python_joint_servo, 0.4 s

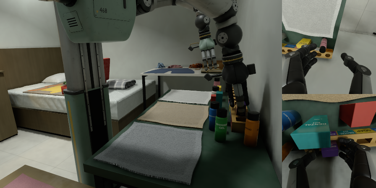R joints 89 -9 -115 63 -58 1 60, 591 116 914, 20 10 -98, -27 96 4, 56, tips 0 -37 145, 23 35 147, 0 37 147, -23 35 147. L joints 6 105 -23 130 -61 -10 54, 376 459 1006, 20 7 -98, -31 95 0, 66, tips 0 43 145, 23 -41 146, 0 -41 146, -23 -41 146. Torso joints 825. Base. Camera 696 -539 1121, -61 75 -25, 78 62 -5
right.servo_j([1.556, -0.163, -2.015, 1.102, -1.018, 0.011, 1.053])
right.gripper.move(0.056)
right.move_thumb(0.000, -0.037, 0.145)
right.move_index(0.023, 0.035, 0.147)
right.move_middle(0.000, 0.037, 0.147)
right.move_ring(-0.023, 0.035, 0.147)
left.servo_j([0.100, 1.827, -0.401, 2.274, -1.059, -0.169, 0.949])
left.gripper.move(0.066)
left.move_thumb(0.000, 0.043, 0.145)
left.move_index(0.023, -0.041, 0.146)
left.move_middle(0.000, -0.041, 0.146)
left.move_ring(-0.023, -0.041, 0.146)
torso.move(0.825)
base.move(0.000, 0.000, 0.000)

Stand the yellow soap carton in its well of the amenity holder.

right.servo_j([1.585, -0.153, -1.993, 1.125, -1.043, 0.019, 1.061])
right.move_thumb(0.000, -0.038, 0.145)
right.move_middle(0.000, 0.036, 0.147)
left.move_index(0.023, -0.042, 0.146)
left.move_middle(0.000, -0.042, 0.146)
left.move_ring(-0.023, -0.042, 0.146)
